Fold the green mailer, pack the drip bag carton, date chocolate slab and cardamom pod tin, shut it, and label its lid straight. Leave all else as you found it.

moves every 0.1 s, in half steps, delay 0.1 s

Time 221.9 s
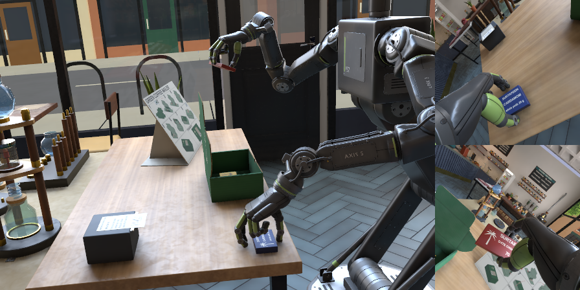C517 R498545645460590484416457467051t515513624i524579625m506579625r490543556l478542551e562571701 L515633484500600500600500505061t515491625i524415626m507414626r490460566l478461560e613568473

Lt500490500i500510500m500511500
Lt500496500i500501500m500502500
Lt501491499i500503499m500503499r500500497l501500498
Lt501484497i499506499m500506498
Lt501484497i499507499r500500497l501500497
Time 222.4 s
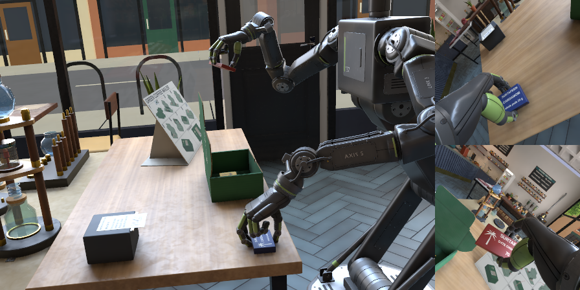C517 R498545645460590484416457467051t515513624i524579625m506579625r490543556l478542551e562571701 L516633484500600500600500506048t515484624i524421625m507421625r490460564l479461558e613568473

Lt501483497i499511499m499510498r500500497l501500497
Lr500500497
Lr500500497l500500498
Lr500500497l500500498
hold
L502494501r500499497l500499498
L502466501
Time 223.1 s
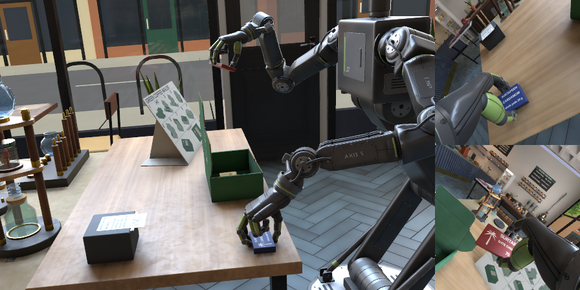C517 R498545645460590484416457467051t515513624i524579625m506579625r490543556l478542551e562571701 L516633484500600500600500506047t515483624i524421625m506421625r490460559l479461554e613568473

L500434500
L501418498r499499499l500499499
L502418501
L502418501
L501418506500502503500t500483497r500499499l500499499
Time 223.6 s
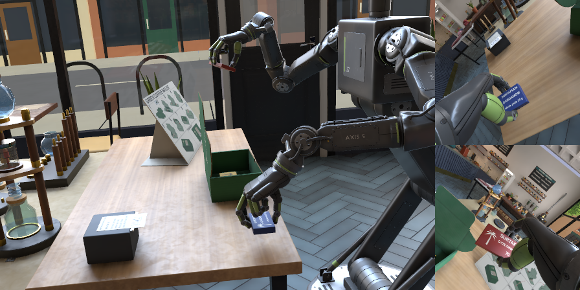C517 R499545645460590484416457467051t515513624i524579625m506579625r490543556l478542551e562571701 L516616484500600500600500506047t515484624i523422625m506422625r490458557l478459552e614560469

L500412526501504508500
L500404546501506516500
L502400557501508518500
L499400560501510518500
L499400560501510518500
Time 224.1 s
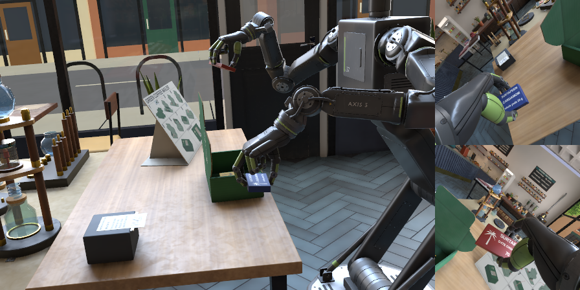C517 R499545645460590484416457467051t515513624i524579625m506579625r490543556l478542551e562571701 L515591494488599500599512500047t515484624i523422625m506422625r490458556l478458551e615553467

L499402560501508518500
L500400558502508520500
Rt500519498 L499400560502510520500
L499400560501510518500
L499402560501510518500
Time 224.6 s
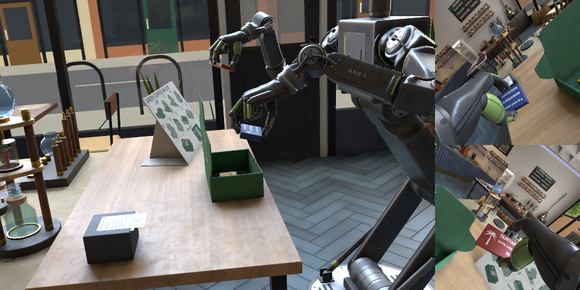C517 R498545645460590485416457467051t514513624i524579625m506579625r490543556l478542551e562571701 L513565510471596503595529492047t515484624i523422625m506422625r490458556l478458551e609552467

L500402558502508520500
L500408556501508518500
L501442534
L501478511500502503500
hold
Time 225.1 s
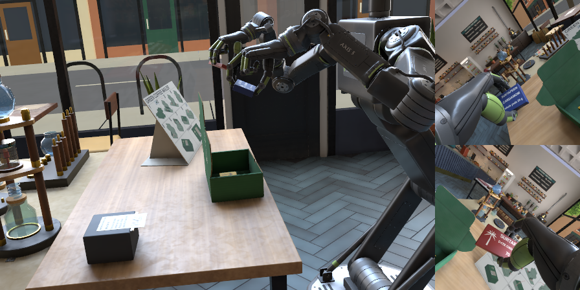C517 R498545645460590484416457467051t514513625i524579625m506579625r490543556l478542551e562571701 L512544523459591506590541487047t515484624i523422625m506422625r490458556l478458551e598552470

hold
hold
hold
R500530467502504494500
R500562432503508487500
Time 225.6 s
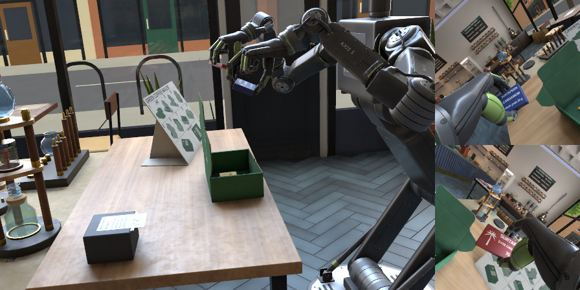C517 R498545644460591485415458467051t514513625i524579625m506579625r490543556l478542551e562572699 L512544523459591506590542487047t515484624i523422625m506422625r490458556l478458551e598552470

R499574413502510484500t502519497m500492498
R499572413503510482500
R499572416505510484500
R500572419504510485500
R501574420504510485500
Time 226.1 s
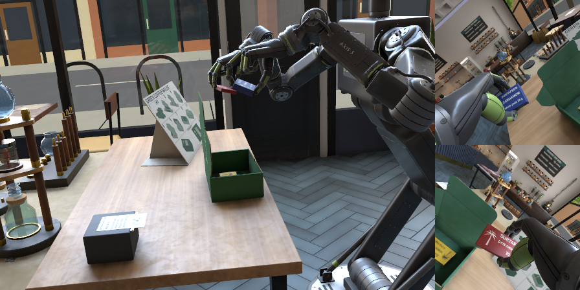C517 R498566622474596491407472474051t514513624i524579625m507579625r490543556l478542551e555579682 L512544522459591506590542487047t515484624i523422625m506422625r490458556l478458551e598552470

R501574420503510482500
R500574419503510482500
R498572418504508485500
R500572419504508485500
R500572419502510484500t503518497e492506435
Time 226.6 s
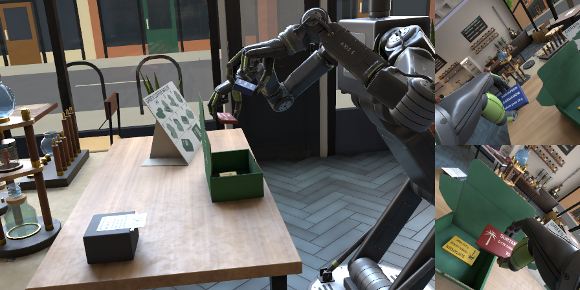C517 R498585602487599496403487481051t514513624i524579625m507579625r490543556l478542551e553584666 L512544522459591506590542487047t515484624i523422625m506422625r490458556l478458551e598552470

R500574419502510484500e479486448 Le502496497
R498568428503508487500e478480453
R500540457502506491500e489488469
R503512487
hold
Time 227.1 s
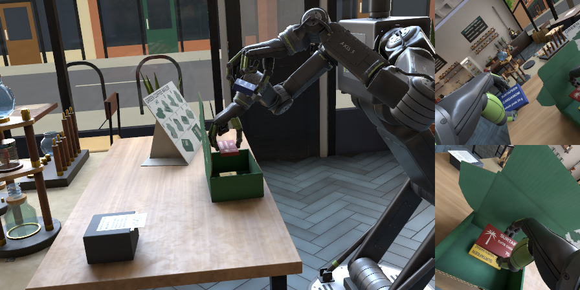C517 R498603582500600500401500490051t516513624i524579625m507579625r490543556l478542551e549582652 L512544522459591506590542487047t515484624i523422625m506422625r490458556l478458551e599552470

Lt502483497m500508499r500499500
R500496503
Rt500519498
R503496500
R506496499
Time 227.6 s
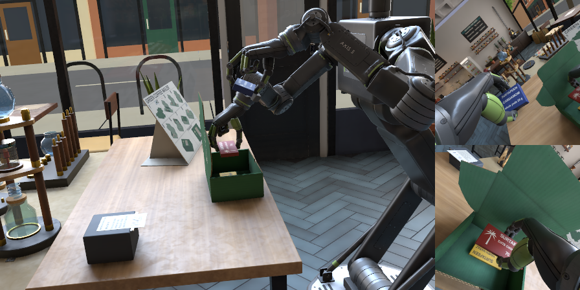C517 R498603582500600500401500489051t515513624i524579625m507579625r490543556l478542551e549582652 L512544522459591506590542487047t515484624i524422625m506422625r490457556l478458551e599552470

R507518501500498500500
R506560502
R503572502
R502548501
R502520501
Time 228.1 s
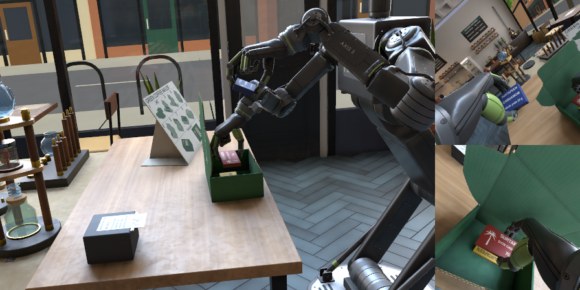C517 R499614582500600500401501489051t515513625i524579625m507579625r490543556l478542551e553587653 L512544522459591506590542487047t515484624i524422625m506422625r490457556l478458551e599552470

R502508501
hold
hold
R502498501
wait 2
Rt501510499i499495499m500496499
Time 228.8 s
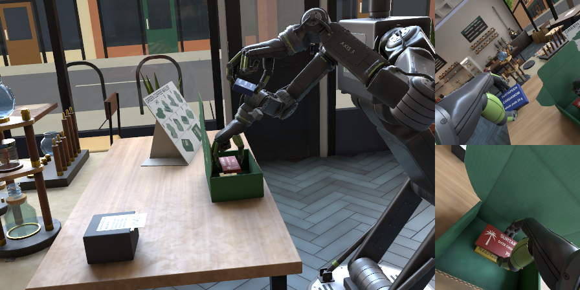C517 R498617582500600500401500489051t515513625i524579625m507579625r490543556l478542551e554587653 L512544522459591506590542487047t515484624i524422625m506422625r490457556l478458551e599552470

Rt499500500i500499500m500499500
R502498504t500498500i500502500m500502500
Rt500496500i500504500m500504500
Rt501491500i500511500m500511500r500499502l500499501
Ri500511500m500510500r500496503l501497503
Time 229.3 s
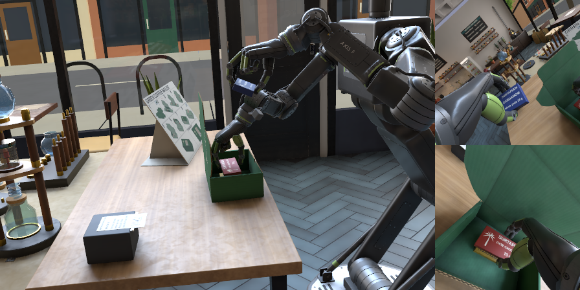C517 R498617582500600500401500489057t514510625i524582625m507582625r490543556l478542551e554587653 L512544522459591506590542487047t515484624i524422625m506422625r490457556l478458551e599552470

R502498501t500495500i500507500r500499505l500499504
Rm500502500r500499504l500499503
Rr499501505l500500506
Rr500499505
R502484501r500499505l501499504
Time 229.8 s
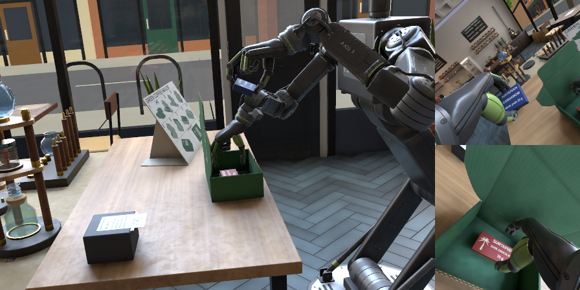C517 R498617582500600500401500489073t515503625i524590625m507590625r490541563l478539558e554587653 L512544522459591506590542487047t515484624i524422625m506422625r490457556l478458551e599552470

R502462501r500500502l501500501
R503434502r500500501l501500501
R503410502e469466491
R500404503e461452495
R500416503e458442503
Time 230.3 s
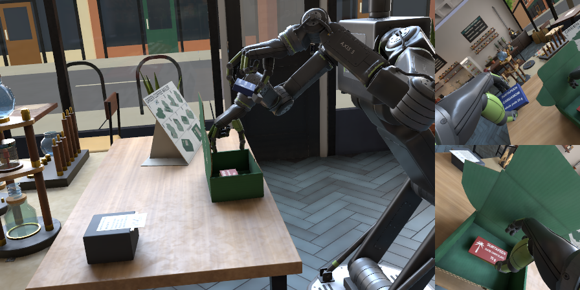C517 R498599582500600500401500489073t515503625i524590625m507590625r490540566l479539560e548580652 L512544522459591506590542487047t515484624i524422625m506422625r490457556l478458551e599552470

R503442502e467450507
R503474502
hold
R500498503
hold
hold
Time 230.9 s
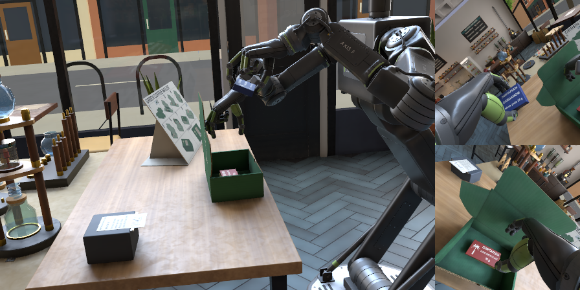C517 R498592582500600500401500489073t515503625i524590625m507590625r490540566l479539560e543574653 L512544522459591506590542487047t515484624i524422625m506422625r490457556l478458551e599552470

R502472537497496508500e490478545
R503446571496492515500e489470585
R504434589495490516500e501476594 L502496507499500502500
R505436588496490515500
R502436585498490516500
